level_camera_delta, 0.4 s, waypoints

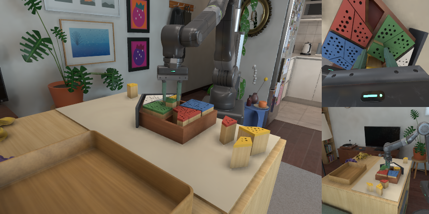R 45 231 736, 0 100 1, -100 0 -6, 42. Base. Camera 354, 1 35 94, 100 -2 0

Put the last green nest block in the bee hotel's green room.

R500518500500500500490 B500500500
